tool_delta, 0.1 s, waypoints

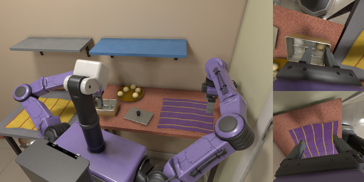R 325 627 721, 0 100 0, -23 0 -97, 94. L -265 676 812, 0 100 0, -99 0 14, 41. Base. Camera 1536, -4 59 81, 100 6 0

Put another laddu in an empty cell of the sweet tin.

R500501500500500501500 L481484477500490502500 B501500500
